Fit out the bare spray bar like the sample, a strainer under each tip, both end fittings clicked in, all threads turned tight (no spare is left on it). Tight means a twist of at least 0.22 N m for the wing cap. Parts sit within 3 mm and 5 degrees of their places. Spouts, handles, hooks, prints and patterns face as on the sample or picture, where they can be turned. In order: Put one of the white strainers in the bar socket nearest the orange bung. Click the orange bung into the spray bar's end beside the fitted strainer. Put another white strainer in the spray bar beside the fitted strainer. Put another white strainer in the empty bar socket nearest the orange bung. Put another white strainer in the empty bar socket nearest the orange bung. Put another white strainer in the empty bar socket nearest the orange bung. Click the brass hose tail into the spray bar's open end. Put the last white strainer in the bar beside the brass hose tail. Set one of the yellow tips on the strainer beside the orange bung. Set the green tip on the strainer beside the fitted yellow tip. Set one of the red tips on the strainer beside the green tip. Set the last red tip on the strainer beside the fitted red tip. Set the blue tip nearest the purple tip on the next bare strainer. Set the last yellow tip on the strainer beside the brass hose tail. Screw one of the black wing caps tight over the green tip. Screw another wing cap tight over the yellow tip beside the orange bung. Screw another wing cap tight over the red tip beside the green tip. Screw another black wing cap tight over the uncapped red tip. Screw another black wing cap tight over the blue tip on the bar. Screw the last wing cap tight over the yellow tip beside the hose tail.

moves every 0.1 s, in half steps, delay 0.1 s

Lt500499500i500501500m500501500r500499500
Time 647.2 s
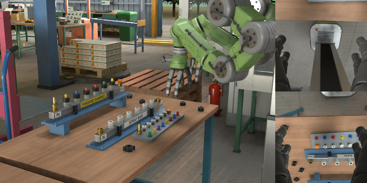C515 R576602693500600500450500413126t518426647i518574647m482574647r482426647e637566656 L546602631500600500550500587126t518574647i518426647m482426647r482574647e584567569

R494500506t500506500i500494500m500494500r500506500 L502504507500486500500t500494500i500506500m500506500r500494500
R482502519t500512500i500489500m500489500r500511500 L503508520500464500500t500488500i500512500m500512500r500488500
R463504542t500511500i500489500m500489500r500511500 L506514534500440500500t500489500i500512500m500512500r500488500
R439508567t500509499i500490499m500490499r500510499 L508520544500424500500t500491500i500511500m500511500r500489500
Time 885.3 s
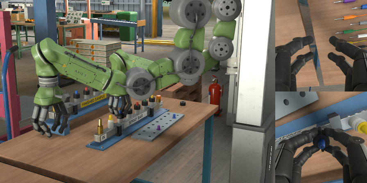C515 R482637655500600500421500439007t519489646i518512645m482512645r482490646e558587644 L433611532500600500437500423028t518522647i518478646m482478647r482522647e504575546

R501496499499546501500
R501496499499544501500
R501496499499544501500
R500496497500542500500
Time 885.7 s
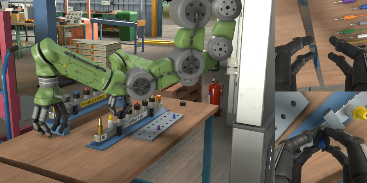C515 R482637655500600500404500472007t519489646i518512645m482512646r482490646e558588644 L433611532500600500437500423028t518522647i518478646m482478647r482522647e504575546

R500496497500542500500
R501496499500544500500
R501496499499546501500
R503496497499546501500
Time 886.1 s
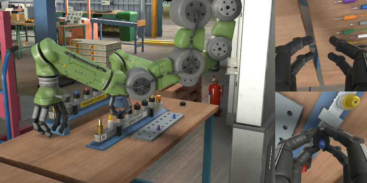C515 R482637655501600500400501498009t518487646i518512645m482513646r482491646e557588644 L433611532500600500437500423028t518522647i518478646m482478647r482522647e504575546

R501496496500544500500i501487495m501486494r501513494
R503498500500492500500
Ri501488495m501484494r501511495
Rt500513495i501487494m501485494r501512494
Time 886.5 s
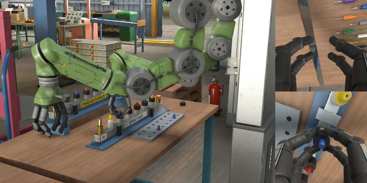C515 R482637655500600500400500507008t518488646i518513646m482513646r482491646e557588644 L433611532500600500437500423028t518522647i518478646m482478647r482522647e504575546

Rt500511496i501486494m501486495r501513494
hold
Rt500508497i501490496m501490497r501510496
Rt500502499i500497499m500497499r500503499
R501496501t500499500i500501500m500501500r500499500
Ri500501500m500501500r500499500
R503492500t500498500i500501500m500502500r500498500
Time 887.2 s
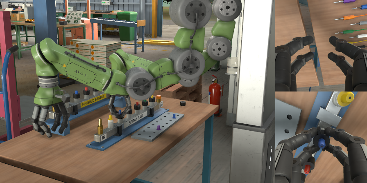C515 R482637655500600500400500506012t519487647i518514646m482515646r482490647e557588644 L433611532500600500437500423028t518522647i518478646m482478647r482522647e504575546

R503478500t500498499i500502499m500502499r500498499
R506462506499496501500t500494500i500506500m500506500r500491500
R519452529499482501500t500490500i500510500m500509500r500486499
R534454560500464500500i500507501m500507501r500488500
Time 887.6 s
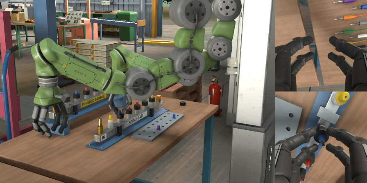C515 R483631657499600499400499501024t519480647i518520646m482520646r482482646e558587645 L433611532500600500437500423028t518522647i518478646m482478647r482522647e504575546

R547472590501448499500t500496500r500494500
R558490610501436499500
R562500617500430500500
R562502617500428500500
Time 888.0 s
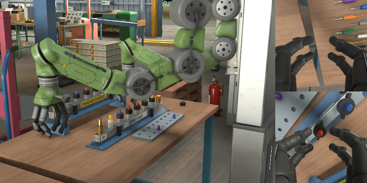C515 R494627678499600499409499459032t519476647i518524647m482524647r482476646e564585651 L433611532500600500437500423028t518522647i518478646m482478647r482522647e504575546

R563502616503428500500
R569500613503428500500
R576498612503428500500
R582500606501428499500
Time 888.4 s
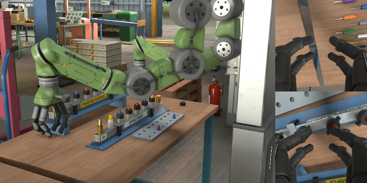C515 R506627699499600499436498423032t519476647i518524647m482524647r482476646e568583656 L433611532500600500437500423028t518522647i518478646m482478647r482522647e504575546

R586500601503428497500
R588502599503428500500
R590508597503428500500
R590514597503430500500
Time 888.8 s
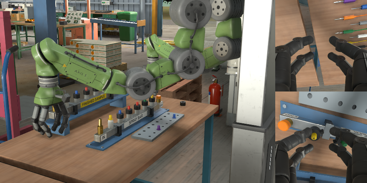C515 R524627721499600499483499401032t519476647i518524647m482524647r482476646e573580663 L433611532500600500437500423028t518522647i518478646m482478647r482522647e504575546

R588526593501432499500e518486539
R587538591501432499500e517488543
R584546592503432500500e515492548
R584550592503434500500e515492553
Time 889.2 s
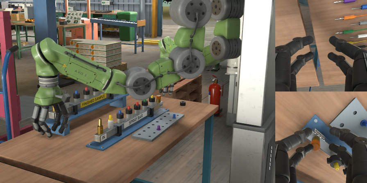C515 R542634740500600498532499405032t519476647i518524647m482524647r482476646e576577671 L433611532500600500437500423028t518522647i518478646m482478647r482522647e504574546

R584550589503434500500
R583550587503434500500
R577546582503440500500
R567540572503446500500
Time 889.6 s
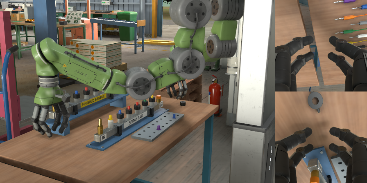C515 R559644759500600498572499430032t519476647i518524647m482524647r482476646e580575684 L433610532500600500437500423028t518522647i518478646m482478647r482522647e504575546

R549530553504460501500
R530518532504476501500
R513508512503488500500
R503500503
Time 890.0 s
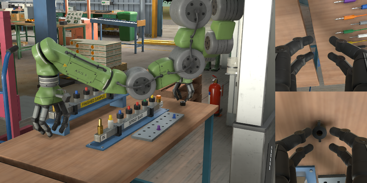C515 R568650769499600499587500451032t519476647i518524647m482524647r482476646e583571694 L433610532500600500437500423028t518522647i518478646m482478647r482522647e504575546

hold
hold
hold
hold
hold
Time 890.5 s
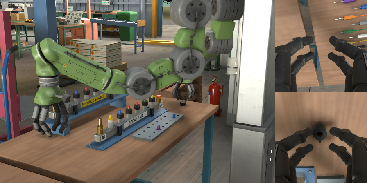C515 R568650769500600500587500451032t519476647i518524647m482524647r482476646e583571695 L433610532500600500437500423028t518522647i518478646m482478647r482522647e504575546

R500498497
hold
hold
hold
R500512503t500503500i500497500m500496500r500503500
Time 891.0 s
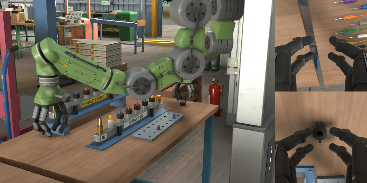C515 R568650769500600500587500451032t519476647i518524647m482524647r482476646e583571695 L433610532500600500437500423028t518522647i518478646m482478647r482522647e504575546

R497526506t500505500i500495500m500495500r500504500
R497528503t500505500i500495500m500495500r500504500
R500522500t500505500i500495500m500494500r500504500
R501514499t500505500i500495500m500495500r500504500
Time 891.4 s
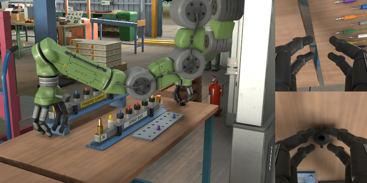C515 R568655770500600499587500451022t519481647i518519647m482519647r482479646e582571697 L433610532500600500437500423028t518522647i518478646m482478647r482522647e504575546

Rt500505500i500495500m500494500r500504500
Rt500505500i500495500m500494500r500504500
Rt500505500i500495500m500494500r500504500
R501498499501500499500t500505500i500495500m500494500r500504501
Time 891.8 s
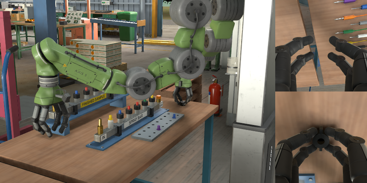C515 R568656770500600499587500451012t519486647i518514647m482513647r482484646e582571697 L433610532500600500437500423028t518522647i518478646m482478647r482522647e504575546

R501498499t500506499i500499499m500493499r500504500
Rt499507499i500500499m500492499r500505500
Rt499507499r500500499
Rt499507499
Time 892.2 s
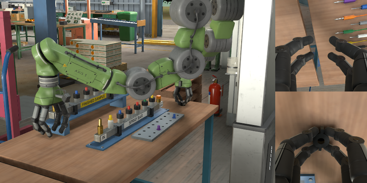C515 R568656770500600500587500451009t519489648i518514647m482512649r482487647e582571697 L433610532500600500437500423028t518522647i518478646m482478647r482522647e504575546

Rt499506497i500493497m500489495r500507497
Rt499510495i500487495m500483492r500514495
Rt499514493i500482493m500478489r500518493
hold
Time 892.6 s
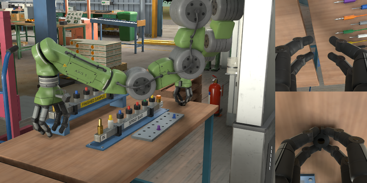C515 R568656770500600500587500451006t519490647i518512646m482510648r482488646e582571697 L433610532500600500437500423028t518522647i518478646m482478647r482522647e504575546

R501496499t499513494
R501494499
R500486497
R496474493500498500500
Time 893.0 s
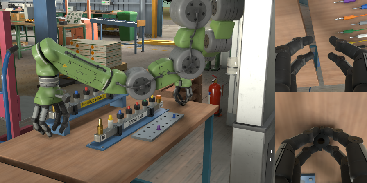C515 R568655770500600500587500451005t519491647i518511646m482510648r482489646e582571697 L433610532500600500437500423028t518522647i518478646m482478647r482522647e504575546

R481460476500492500500
R458448451500484500500
R439442428500476500500
R427436414500472500500
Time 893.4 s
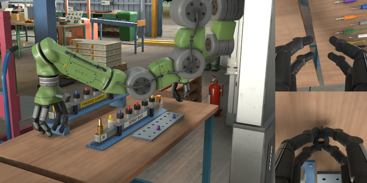C515 R561647763500600500591500458005t519491647i518511646m482510648r482489646e581573691 L433610532500600500437500423028t518522647i518478646m482478647r482522647e504575546

R423434410497470500500
R420436410497470500500
R420442410497470500500
R419448408497470500500
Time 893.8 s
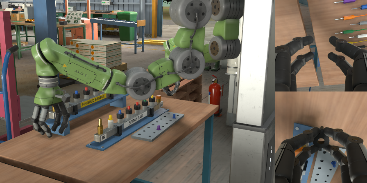C515 R545634745500600501598500478005t519491647i518511646m482510648r482489646e578574676 L433611532500600500437500423028t518522647i518478646m482478647r482522647e504575546

R416456406497468500500
R413468403497468500500e482486458 Le497502500
R413480400499468501500e482490461
R411490399499466501500
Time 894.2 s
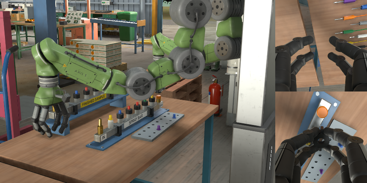C515 R527626725500600501600500501005t519491647i518511646m482510648r482489646e575572665 L433610532500600500437500423028t518522647i518478646m482478647r482522647e504575546

R413496397499466501500
R416500397497466500500
R420500393497466500500
R427500388499468501500
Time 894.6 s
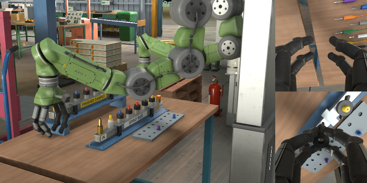C515 R506625701501600500596499528005t519491647i518511646m482510648r482489646e569572657 L433611532500600500437500423028t518522647i518478646m482478647r482522647e504575546

R432500385499468501500
R438500383499466501500
R439498381499466501500
R439498381499468501500
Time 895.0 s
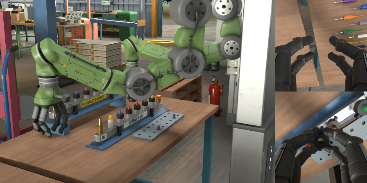C515 R492625676501600501586499550005t519491647i518511646m482510648r482489646e564572650 L433611532500600500437500423028t518522647i518478646m482478647r482522647e504575546

R438498383499468501500
R439500384499466501500
R442498387499468501500
R447498394499470501500
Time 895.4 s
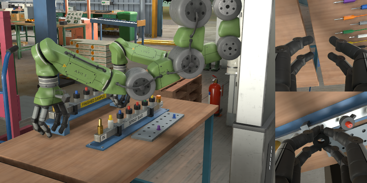C515 R479625652501600501572499569005t519491647i518511646m482510648r482489646e556570643 L433611532500600500437500423028t518522647i518478646m482478647r482522647e504575546

R456500413499476501500
R470500441497484503500
R485500469497490503500
R496500490
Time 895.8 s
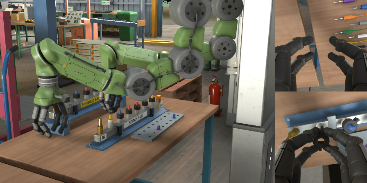C515 R472625638500600501562499578005t519491647i518511646m482510648r482489646e549569639 L433611532500600500437500423028t518522647i518478646m482478647r482522647e504575546

hold
hold
hold
hold
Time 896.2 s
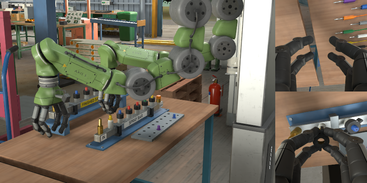C515 R472625638500600500562500579005t519491647i518511646m482510648r482489646e549569639 L433611532500600500437500423028t518522647i518478646m482478647r482522647e504575546

R504498501
hold
hold
hold
R506506503
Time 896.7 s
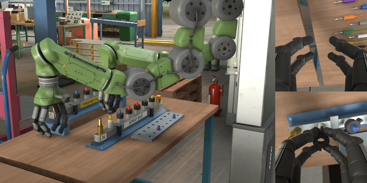C515 R472625638500600500562500579005t519491647i518511646m482510648r482489646e549569639 L433611532500600500437500423028t518522647i518478646m482478647r482522647e504575546

R506516503
R506524503
R504526501
R503528500500500500500
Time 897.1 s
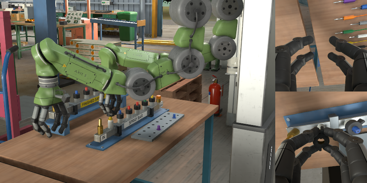C515 R472629638500600500562500579005t519491647i518511646m482510648r482489646e550570639 L433611532500600500437500423028t518522647i518478646m482478647r482522647e504575546

R503530500
R503526500
R503520500500504500500
R503510500500522500500
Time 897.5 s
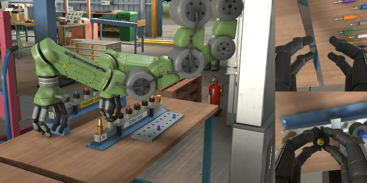C515 R472635638500600500562500578005t519491647i518511646m482510648r482489646e550572639 L433611532500600500437500423028t518522647i518478646m482478647r482522647e504575546

R504506501500548500500
R503506500500578500500
R503506500500602500500
R503506500500612500500
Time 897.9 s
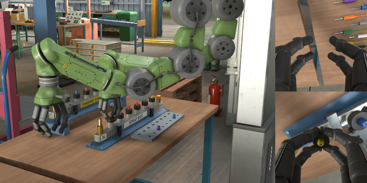C515 R472635638500600500588500547004t519491647i518511646m482510648r482490646e550574639 L433611532500600500437500423028t518522647i518478646m482478647r482522647e504575546

R503506500499614501500
R503506500500616500500
R503506500499616499500
R503506500499616499500
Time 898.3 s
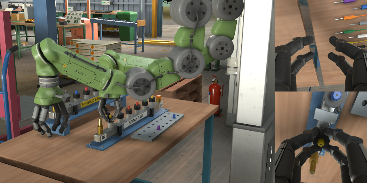C515 R472636638500600500591500458004t519491647i518511646m482510648r482490646e549577639 L433611532500600500437500423028t518522647i518478646m482478647r482522647e504575546

R503504500500616500500
R503504500500614500500
R503504500500616500500
R503504500499616499500
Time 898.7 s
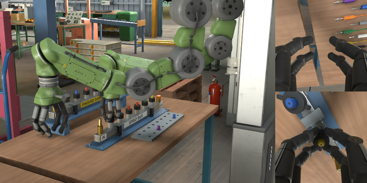C515 R472636638500600500540500408004t519491647i518511646m482510648r482490646e550579639 L433611532500600500437500423028t518522647i518478646m482478647r482522647e504575546

R503504500499616499500
R503504500500616500500
R503504500500616500500
R503504500500614500500
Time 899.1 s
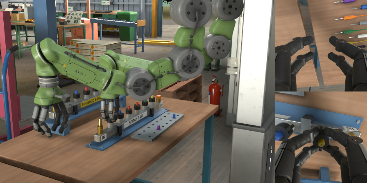C515 R472636638500600500459500409004t519491647i518511646m482509648r482489646e549581639 L433611532500600500437500423028t518522647i518478646m482478647r482522647e504575546

R503504500499616499500
R503504500499616499500
R504504498500616500500
R504504498500614500500
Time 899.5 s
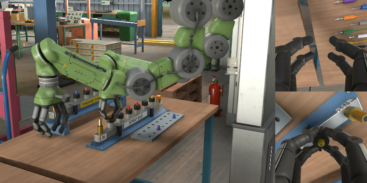C515 R472636638500600500405500469004t519491647i518511646m482509647r482489646e549582639 L433611532500600500437500423028t518522647i518478646m482478647r482522647e504575546

R504504498500610500500
R504504498500592500500
R504504498499568501500
R503504500497538500500
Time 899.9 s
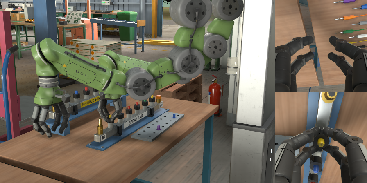C515 R472636638500600501408500538004t519491647i518511646m482509647r482489646e549584639 L433611532500600500437500423028t518522647i518478646m482478647r482522647e504575546

hold
hold
R504502498t499512494m500481490
Rt499508496i500490496m500487494r500510496
R503500500t499499498i500499499m500498497r500502499
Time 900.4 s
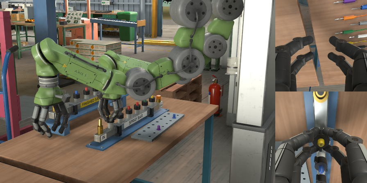C515 R472636638500600500412500548004t519491647i518511646m482509647r482490646e549584639 L433611532500600500437500423028t518522647i518478646m482478647r482522647e504575546

R504496498t499494500i500505501m500505499r500495501
R504484498500490500500t499494500i500505501m500506499r500495501
R503474500500474500500t499495501i500505501m500506500r500494501
R501470501501446501500i500503500
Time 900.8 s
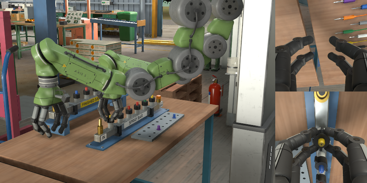C515 R472635638500600500411501546013t519486647i518515647m482514647r482486646e549584639 L433611532500600500437500423028t518522647i518478646m482478647r482522647e504575546

R503476500500418500500i500501500m500501500r500499500
R503486500500396500500t500501500i500499500m500499500r500501500
R503494500500384500500
R504500501500380500500
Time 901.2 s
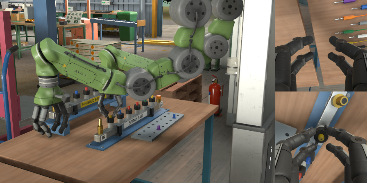C515 R472630638500600500400500493017t518483647i518517647m482517647r482483647e548582639 L433611532500600500437500423028t518522647i518478646m482478647r482522647e504575546

R501498501500378500500
R501498501500378500500
R503498500500378500500
R504498501501378501500
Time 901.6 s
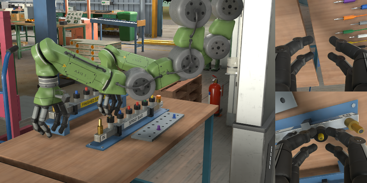C515 R472630638500600500451500413016t518484647i518516647m482516647r482484647e549579639 L433611532500600500437500423028t518522647i518478646m482478647r482522647e504575546

R503498500501378501500
R503500500500378500500
R503498500500378500500
R503498503500378500500
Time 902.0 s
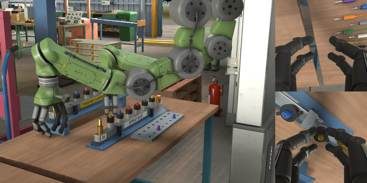C515 R472630638500600500526500403015t518484647i518516647m482516647r482484647e549578639 L433611532500600500437500423028t518522647i518478646m482478647r482522647e504575546

R504500501500378500500
R503498500500376500500
R503498500501378501500
R503498500499378501500
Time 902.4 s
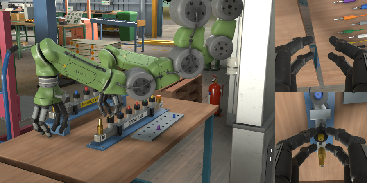C515 R472630638501600500591499459015t518484647i518516647m482516647r482484647e549575639 L433611532500600500437500423028t518522647i518478646m482478647r482522647e504575546

R503500500500380500500
R501498501500378500500
R501500501500380500500
R503500503499396501500
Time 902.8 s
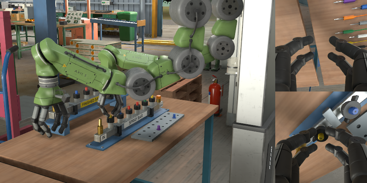C515 R472630638501600500589499545015t518484647i518516647m482516647r482484647e549573639 L433611532500600500437500423028t518522647i518478646m482478647r482522647e504575546

R504504501499418501500
R503520500500454500500
R503534500501488501500
R503530500501522501500
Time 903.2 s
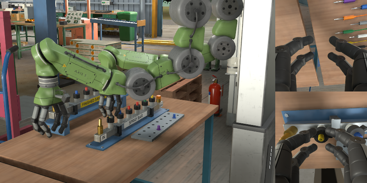C515 R472633638501600500549500587015t518484647i518516647m482516647r482484647e549572639 L433611532500600500437500423028t518522647i518478646m482478647r482522647e504575546

R503514500499550501500
R503504500499580501500
R504500501500604500500
R504498501500616500500
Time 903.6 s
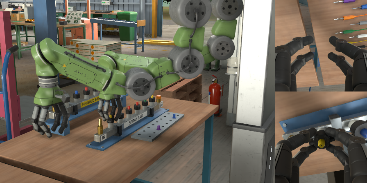C515 R472637638500600500575500567016t518484647i518516647m482516647r482484647e550574639 L433611532500600500437500423028t518522647i518478646m482478647r482522647e504575546

R503498500500618500500
R503498500500618500500
R503498500500618500500i500501500
R503498500500618500500
